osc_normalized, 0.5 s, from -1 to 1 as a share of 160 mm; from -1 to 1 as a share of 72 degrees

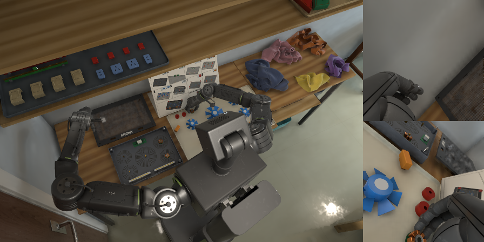R 503 -252 19, 0 0 -100, 35 94 0, 20, tips 13 23 104, 20 56 105, 5 55 106, -8 34 53, -18 33 48. L 599 278 284, 0 0 -100, -97 26 0, 81, tips 13 10 103, 18 -89 104, 3 -90 105, -11 -90 102, -24 -88 86. Base. Camera -79 292 1362, 37 -30 -88, -57 -82 4

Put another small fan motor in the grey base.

[-0.086, 0.336, 0.371, -0.001, -0.001, -0.014, 0.89, 0.007, 0.016, -0.006, 0.000, 0.000, 0.000, 0.000, 0.000, 0.000, 0.001, 0.006, -0.019, 0.005, 0.007, -0.018, 0.000, 0.000, 0.000, 0.000, 0.000, 0.000, -1.00, 0.000, 0.000, 0.000, 0.000, 0.000, 0.000, 0.000, 0.000, 0.000, 0.000, 0.000, 0.000, 0.000, 0.000, 0.000, 0.000, 0.000, 0.000]
